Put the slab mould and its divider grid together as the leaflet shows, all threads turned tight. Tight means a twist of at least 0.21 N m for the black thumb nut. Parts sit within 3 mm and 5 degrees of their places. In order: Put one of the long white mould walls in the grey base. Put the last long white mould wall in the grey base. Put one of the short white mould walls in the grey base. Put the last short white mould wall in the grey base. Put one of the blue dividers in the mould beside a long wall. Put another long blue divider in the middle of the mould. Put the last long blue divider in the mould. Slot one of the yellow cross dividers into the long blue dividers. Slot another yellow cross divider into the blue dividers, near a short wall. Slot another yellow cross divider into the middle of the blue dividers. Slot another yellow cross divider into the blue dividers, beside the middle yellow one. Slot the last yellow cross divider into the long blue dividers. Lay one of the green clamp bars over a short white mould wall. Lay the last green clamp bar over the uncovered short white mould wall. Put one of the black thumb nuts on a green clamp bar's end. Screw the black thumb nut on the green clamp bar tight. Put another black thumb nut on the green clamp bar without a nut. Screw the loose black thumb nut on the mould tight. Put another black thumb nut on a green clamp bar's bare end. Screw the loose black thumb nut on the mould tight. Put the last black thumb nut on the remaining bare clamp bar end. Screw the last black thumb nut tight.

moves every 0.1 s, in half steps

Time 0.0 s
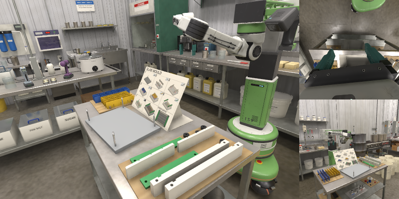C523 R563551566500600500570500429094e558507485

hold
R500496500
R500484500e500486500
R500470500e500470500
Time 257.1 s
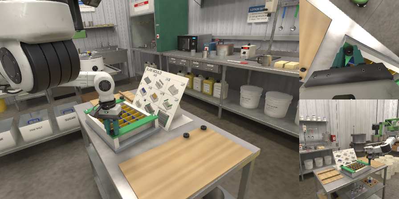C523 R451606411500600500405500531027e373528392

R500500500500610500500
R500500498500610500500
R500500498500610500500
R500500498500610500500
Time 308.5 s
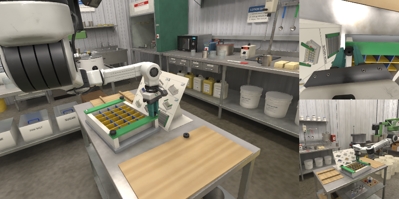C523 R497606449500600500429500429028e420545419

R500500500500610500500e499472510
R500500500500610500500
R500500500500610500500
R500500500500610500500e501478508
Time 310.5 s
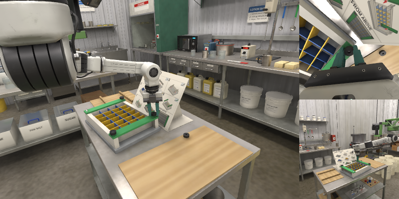C523 R497606448500600500600500490027e420528424

R500500502500610500500
R500500502500610500500
R500500502500586500500
R500500502500544500500
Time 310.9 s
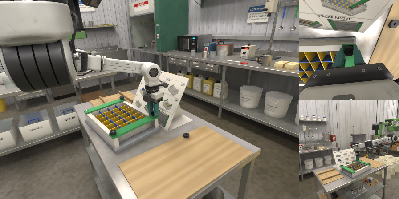C523 R497606448500600500572500430027e421526425

hold
hold
hold
R500500502502498500510
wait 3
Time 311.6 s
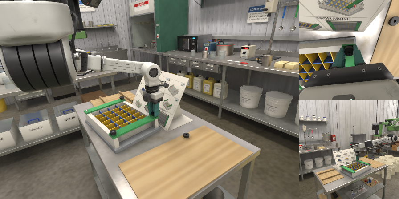C523 R497606448500600500570500429027e421526425

hold
R500500500500500500500
hold
hold
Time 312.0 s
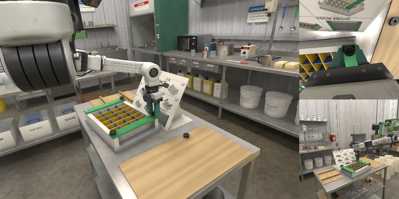C523 R497606449500600500570500429037e421526425

R500498500500476500500e502492502
R500498500500432500500
R500498500500402500500
R500500498500392500500e498508498
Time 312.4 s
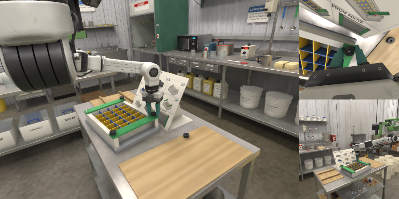C523 R497606449500600500596500472037e421526425

R500500500500390500500
R500500498500390500500
R500500498500390500500e496512496
R500500500500390500500
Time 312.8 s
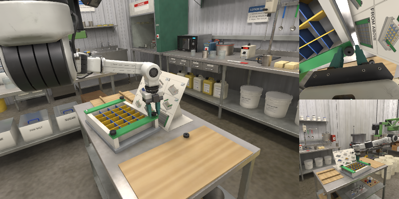C523 R497606448500600500591500541037e420528424

R500498502500390500500
R500500500500390502500e500510498
R500500498500390502500
R500500500500390500500e500508498
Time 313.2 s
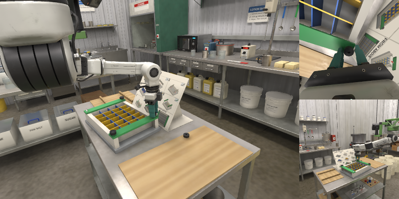C523 R497606449500600500523500597037e420531423

R500498500500390500500
R500498500500390500500
R500500498500390500500
R500500498500390500500e500514496
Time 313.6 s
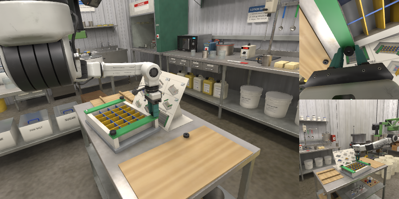C523 R497606449500600500446500584037e420535422

R500500500500390500500
R500500500500390500500
R500500500500390500500e500518494
R500498500500390500500
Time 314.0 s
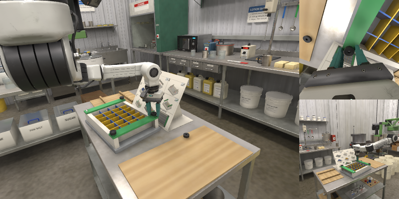C523 R497606449500600500402500519037e419538421

R500498500500390500500
R500500498500390500500e501520494
R500500500500392500500
R500500500500392500500
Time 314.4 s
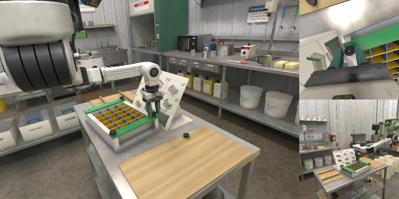C523 R497606449500600500413500451037e420543420

R500500500500390500500e501526490
R500500500500390500500
R498498500500414500500e501514494
R500500498500456500500
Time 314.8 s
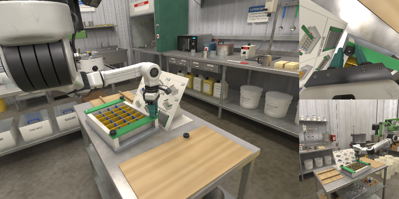C523 R497606449500600500472500404037e420548418

hold
R500500500
R500498500500502500462
hold
hold
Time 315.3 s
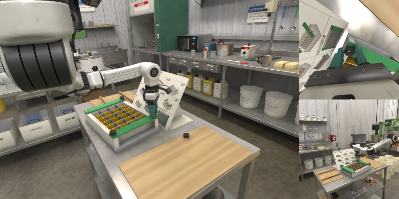C523 R497606449500600500473500404037e420548418

R500500500
hold
hold
R500500500500524500500
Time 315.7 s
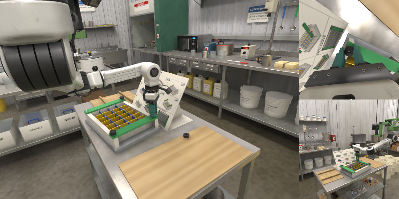C523 R497606448500600500473500404028e420548418

R500500500500566500500
R500500500500598500500e497476510
R500500500500608500500
R500500502500610500500e499472510
